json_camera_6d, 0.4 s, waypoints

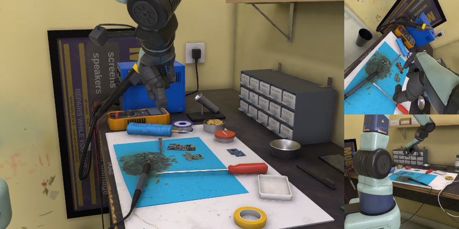R -30 -19 769, 20 93 31, -26 -25 93, 30, tips 16 16 108, 16 79 108, 6 43 74, -10 40 66, -21 39 59. Camera 357, -1 -96 -28
{"arm": {"position": [-0.030, -0.019, 0.769], "rotation": [-0.945, 0.264, -0.195, -0.263, -0.252, 0.932], "gripper": 0.030, "thumb": [0.016, 0.016, 0.108], "index": [0.016, 0.079, 0.108], "middle": [0.006, 0.043, 0.074], "ring": [-0.010, 0.040, 0.066], "little": [-0.021, 0.039, 0.059]}}

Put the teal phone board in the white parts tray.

{"arm": {"position": [-0.043, -0.006, 0.805], "rotation": [-0.930, -0.017, 0.368, 0.354, -0.313, 0.881], "gripper": 0.030, "thumb": [0.016, 0.015, 0.108], "index": [0.016, 0.079, 0.109], "middle": [0.006, 0.043, 0.074], "ring": [-0.010, 0.040, 0.066], "little": [-0.021, 0.039, 0.060]}}
